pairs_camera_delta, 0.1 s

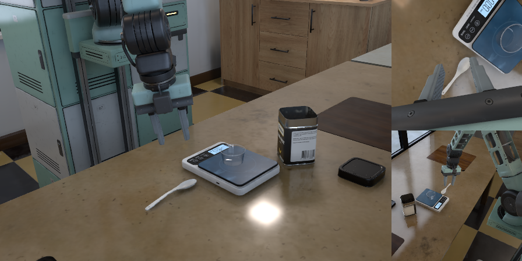R -46 10 849, 19 84 51, 98 -18 -5, 42. Camera 462, -5 -91 -41

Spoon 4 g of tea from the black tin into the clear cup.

position x=-7 y=+11 z=-13 rotation rx=+3.6 ry=+7.8 rz=+1.7
